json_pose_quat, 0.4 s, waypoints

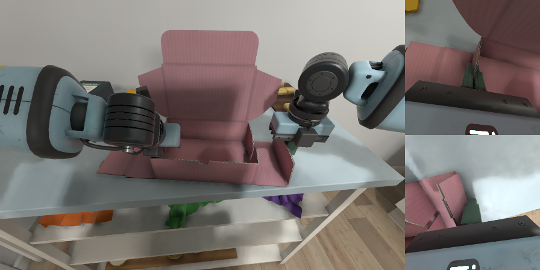R 527 -213 16, 1 0 -100, -6 -100 0, 0. L 572 101 26, 64 -3 -77, -5 -100 0, 2. Base. Head 0 40. Camera 230 0 334, 77 0 -64, 0 -100 0
{"right": {"position": [0.527, -0.213, 0.016], "rotation": [0.000, 0.999, -0.032, 0.007], "gripper": 0.000}, "left": {"position": [0.572, 0.101, 0.026], "rotation": [0.010, 0.940, -0.025, 0.340], "gripper": 0.002}, "base": [0.000, 0.000, 0.000], "head": [-0.001, 0.692]}

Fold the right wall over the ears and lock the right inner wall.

{"right": {"position": [0.527, -0.201, 0.022], "rotation": [-0.001, 0.999, -0.031, 0.007]}, "left": {"position": [0.573, 0.100, 0.022], "gripper": 0.003}, "base": [0.000, 0.000, -0.001]}
